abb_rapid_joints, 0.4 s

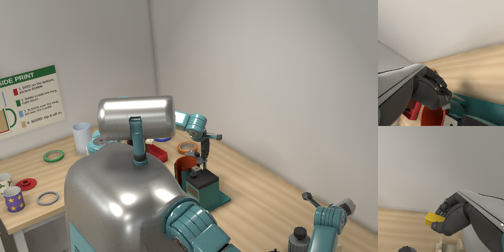R joints 25 61 -9 115 61 -52 55, 538 -301 242, 29 59 -76, 95 -25 17, 19, tips 16 29 125, 21 62 126, 4 63 125. L joints 98 52 -99 109 53 -92 105, 524 314 171, 0 0 -100, -68 -73 0, 20, tips 15 -30 124, 24 -64 126, 6 -65 126. Torso joints 324. Base. Camera -453 -963 1172, 51 72 -47, 80 -60 -5
T_ROB_R: MoveAbsJ [25.2,60.8,-9.1,115.3,61.0,-51.9,55.3], vmax, fine, tool0;
T_ROB_R: g_MoveTo 18.9;
T_ROB_R: Set_thumb [15.6,28.6,124.6];
T_ROB_R: Set_index [21.3,62.4,125.6];
T_ROB_R: Set_middle [3.6,62.6,125.4];
T_ROB_L: MoveAbsJ [98.3,52.5,-99.4,109.1,52.8,-91.8,105.4], vmax, fine, tool0;
T_ROB_L: g_MoveTo 19.6;
T_ROB_L: Set_thumb [15.2,-30.1,124.3];
T_ROB_L: Set_index [24.3,-64.2,125.7];
T_ROB_L: Set_middle [5.9,-65.1,125.5];
Set_torso [324.3];
Set_base [0.0,0.0,0.0];

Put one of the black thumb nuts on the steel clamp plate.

T_ROB_R: g_MoveTo 3.9;
T_ROB_R: Set_thumb [17.2,44.6,120.4];
T_ROB_R: Set_index [20.2,52.8,122.6];
T_ROB_R: Set_middle [3.9,57.3,123.4];
T_ROB_L: MoveAbsJ [97.6,52.2,-99.6,109.0,52.2,-91.5,106.0], vmax, fine, tool0;
T_ROB_L: g_MoveTo 4.4;
T_ROB_L: Set_thumb [16.2,-45.2,119.7];
T_ROB_L: Set_index [23.1,-57.1,123.8];
T_ROB_L: Set_middle [6.4,-58.0,123.0];
